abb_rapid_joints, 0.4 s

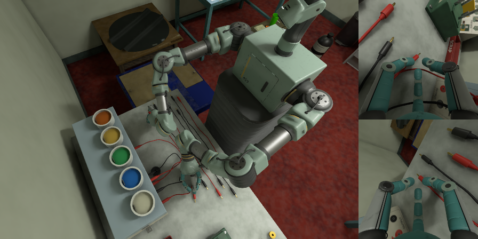R joints 86 13 -122 83 123 -133 32, 510 -251 842, 0 -77 -63, -1 63 -77, 20, tips 0 -18 146, 16 9 146, -16 9 146. L joints 84 12 -119 90 112 -136 27, 526 210 843, 24 74 -63, 19 60 78, 20, tips 0 18 147, 15 -9 147, -15 -9 147. Torso joints 366. Base. Camera 678 296 1788, -26 -40 -88, -86 51 2
T_ROB_R: MoveAbsJ [85.6,13.5,-121.9,82.6,123.0,-133.2,32.1], vmax, fine, tool0;
T_ROB_R: g_MoveTo 20.0;
T_ROB_R: Set_thumb [0.0,-17.7,146.2];
T_ROB_R: Set_index [15.7,9.3,146.3];
T_ROB_R: Set_middle [-15.7,8.9,146.3];
T_ROB_L: MoveAbsJ [83.8,11.9,-119.1,89.7,112.4,-135.6,27.0], vmax, fine, tool0;
T_ROB_L: g_MoveTo 19.6;
T_ROB_L: Set_thumb [0.0,17.8,146.8];
T_ROB_L: Set_index [15.4,-8.8,146.9];
T_ROB_L: Set_middle [-15.3,-9.3,146.7];
Set_torso [366.2];
Set_base [0.0,0.0,0.0];

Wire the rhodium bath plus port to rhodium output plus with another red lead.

T_ROB_R: MoveAbsJ [81.1,13.5,-120.1,82.2,116.8,-133.6,31.3], vmax, fine, tool0;
T_ROB_R: g_MoveTo 14.1;
T_ROB_R: Set_thumb [0.0,-16.5,145.7];
T_ROB_R: Set_index [14.2,7.7,145.4];
T_ROB_R: Set_middle [-13.2,7.6,146.5];
T_ROB_L: MoveAbsJ [83.6,11.9,-119.0,89.5,112.2,-135.6,26.9], vmax, fine, tool0;
T_ROB_L: g_MoveTo 20.3;
T_ROB_L: Set_thumb [0.0,17.9,146.8];
T_ROB_L: Set_index [15.5,-8.9,146.9];
T_ROB_L: Set_middle [-15.2,-9.3,146.8];
Set_torso [367.4];
Set_base [0.1,0.0,0.0];
